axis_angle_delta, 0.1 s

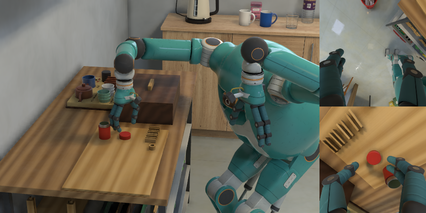R 559 -95 64, 0 -1 -100, 94 33 0, 65, tips 0 -42 146, 12 41 147, -12 40 147. L 424 454 243, 0 0 -100, 0 -100 0, 126, tips 0 75 145, 12 -74 147, -12 -74 147. Base. Camera 1255 1493 876, -43 -81 -39, -89 47 0

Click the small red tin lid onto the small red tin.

right position: 0.0 0.0 -0.7; rotation: 0.27 -0.32 0.91 0.2; gripper: 6.6; thumb: 0.0 0.0 0.0; index: 0.0 0.1 0.0; middle: 0.0 0.0 0.0
left position: 0.0 0.0 0.0
base: 0.0 0.0 0.0
